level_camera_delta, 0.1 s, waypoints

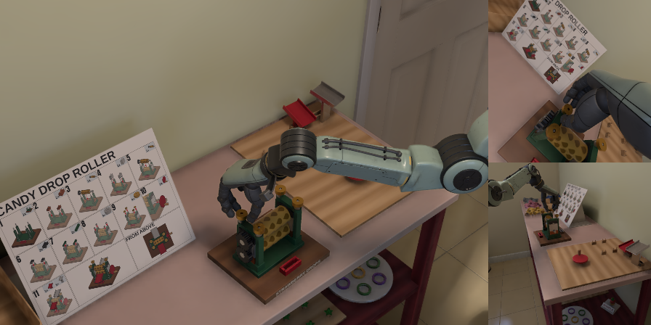R -4 1183 1191, 1 100 1, -83 0 56, 26, tips 18 34 148, 31 79 150, 8 78 149, -13 50 73. Base. Camera 1358, 0 66 75, 100 0 0

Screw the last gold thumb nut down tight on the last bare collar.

R499501500499481501501t500500500i500500500m500500500r500499505 B500500501
